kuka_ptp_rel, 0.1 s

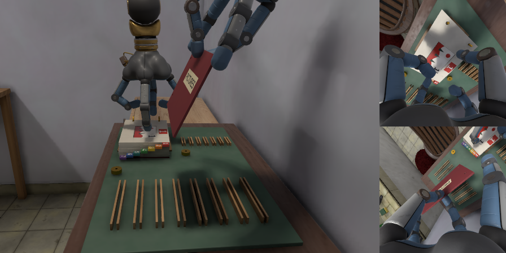R joints 30 100 -101 76 120 -99 44, 696 -170 1183, -43 0 -91, 91 1 -43, 0, tips 0 -8 178, 121 0 175, 0 9 178, -116 0 177. L joints 31 100 -121 113 83 -58 -15, 607 107 979, 6 1 -100, 11 99 2, 99, tips 0 58 179, 34 0 132, 1 -60 180, -34 0 133. Torso joints 451. Base. Camera 613 -627 1217, 13 93 -34, 99 -12 5

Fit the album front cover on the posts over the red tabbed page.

R: PTP_REL {A1 -0.04, A2 -0.01, A3 -0.01, A4 -0.07, A5 0.00, A6 -0.02, A7 -0.02}
L: PTP_REL {A1 -0.40, A2 1.02, A3 -0.98, A4 4.29, A5 -8.01, A6 -0.80, A7 3.73}
L: GRIP(100.2)
